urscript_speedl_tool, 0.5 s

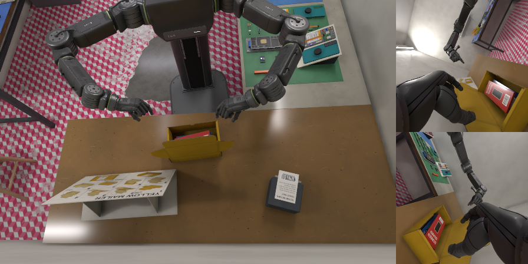R -301 862 429, 39 86 -34, 92 -33 23, 33, tips 12 7 105, 13 69 105, 5 36 62, -9 33 55, -18 33 50. L 12 853 401, -36 85 -37, 93 34 -13, 33, tips 12 -8 105, 13 -70 105, 5 -37 62, -9 -34 55, -18 -33 50. Base. Camera 1089, -10 92 38, 99 11 0

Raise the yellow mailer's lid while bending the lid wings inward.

speedl(in_tool([-0.167, -0.023, 0.123, -0.25, -0.08, -0.33]), a=5) # right
rq_move(152) # right
set_thumb([0.000, 0.004, 0.000]) # right
set_index([0.000, 0.003, 0.000]) # right
set_middle([0.000, 0.002, -0.001]) # right
set_ring([0.000, 0.001, 0.002]) # right
set_little([0.000, 0.000, 0.000]) # right
speedl(in_tool([-0.059, 0.060, 0.125, 0.11, -0.15, 0.17]), a=5) # left
rq_move(157) # left
set_thumb([0.000, 0.002, -0.001]) # left
set_index([0.000, -0.001, 0.000]) # left
set_middle([0.001, 0.000, 0.001]) # left
set_ring([0.000, 0.000, 0.002]) # left
set_little([0.002, 0.000, 0.000]) # left
set_base([0.000, 0.000, 0.000])
